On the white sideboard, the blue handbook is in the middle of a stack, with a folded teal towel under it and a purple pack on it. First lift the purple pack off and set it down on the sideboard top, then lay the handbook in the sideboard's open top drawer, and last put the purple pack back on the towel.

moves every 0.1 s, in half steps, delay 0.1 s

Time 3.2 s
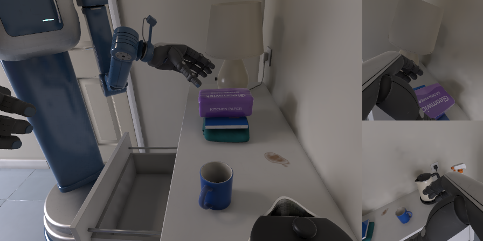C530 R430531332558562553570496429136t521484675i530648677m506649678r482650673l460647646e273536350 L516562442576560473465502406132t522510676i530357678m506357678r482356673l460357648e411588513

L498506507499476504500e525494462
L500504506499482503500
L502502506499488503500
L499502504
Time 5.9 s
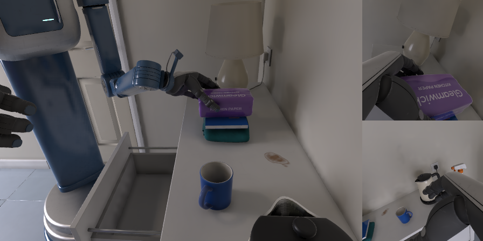C530 R430531333558562553570496429136t521484675i530648677m506649678r482650673l460647646e273536351 L527586444578562486483500402123t521505677i530361677m506361678r482361673l461360650e415588510

Li500500501
Lt500496500i500506501m500504500r500504500l500502501
Lt500493500i500510500m500507500r500507500l500505502
Lt500490500i500511500m500510500r500510500l500507503
Lt500490500i500509500m500510500r500510500l500508503
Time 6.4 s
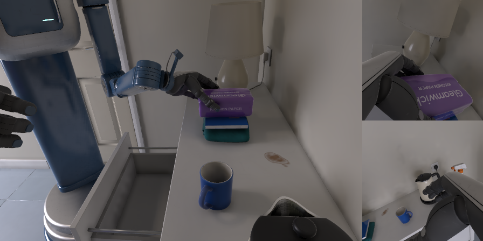C530 R430531333558562553570496429136t521484675i530648677m506649678r482650673l460647646e273536351 L527586444578562486483500402114t522501677i530368678m506365678r482365673l461363651e415588510

Lt500489500i500505500m500510500r500510500l500507503
Lt500495500i500505500m500505500r500505500l500507502
Lt500495500i500505500m500505500r500505500l500506501
Lt499500500i500505500m500505500
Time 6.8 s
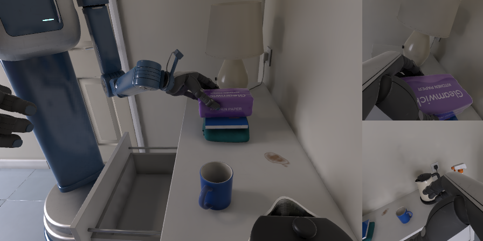C530 R430531333558562553570496429136t521484675i530648677m506649678r482650673l460647646e273536351 L527586444578562486483500402097t522493676i530374678m506375678r482376673l461373655e415588510

Li500505500
Lt500494500i500502500m500501500r500504500l500502500
Lt500485500i500505500m500502499
Lt501478500i500508500m500504499
